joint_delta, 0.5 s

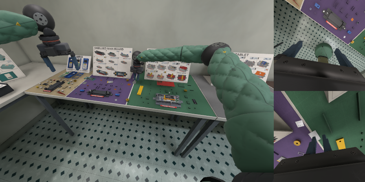R joints 102 31 -109 83 -74 78 -97, 894 -141 39, -6 4 -100, -58 -82 0, 21. L joints 111 57 -89 114 -73 102 -122, 669 286 279, 0 0 -100, 0 -100 0, 110. Torso joints 537. Base. Camera 148 -13 487, 78 -14 -62, -17 -98 0

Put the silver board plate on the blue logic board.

R491545508522579370993529 B500500500
